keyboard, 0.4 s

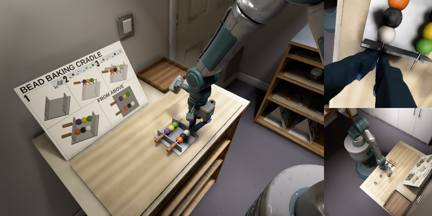R 114 627 512, -1 100 0, -73 -1 69, 2. Camera 661, -1 71 71, 100 2 0

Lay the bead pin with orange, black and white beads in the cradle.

> f1 w1 z14
